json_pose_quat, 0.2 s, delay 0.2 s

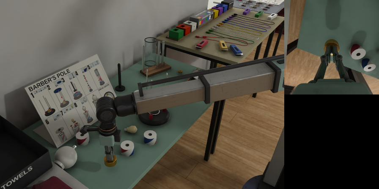R 687 -632 85, 0 0 -100, -87 -49 0, 6. Base. Camera 1225 -81 893, -67 -49 -56, -59 80 0
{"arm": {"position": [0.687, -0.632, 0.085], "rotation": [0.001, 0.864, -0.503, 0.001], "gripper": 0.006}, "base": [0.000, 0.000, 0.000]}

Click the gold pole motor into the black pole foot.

{"arm": {"position": [0.600, -0.647, 0.166], "rotation": [0.000, 0.859, -0.512, -0.002], "gripper": 0.000}}
